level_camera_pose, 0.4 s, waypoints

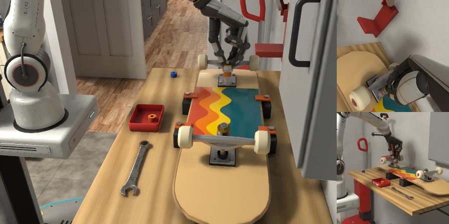R 171 431 1081, 1 98 -21, 98 3 21, 7, tips 22 53 176, 34 80 177, 8 83 178, -14 60 80, -31 60 73. Base. Camera 573, -2 50 87, 100 4 0
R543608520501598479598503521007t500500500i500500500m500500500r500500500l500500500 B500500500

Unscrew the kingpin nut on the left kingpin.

R543608520501598483584509554000t499520493i498491497m500486494r500501500l501499500
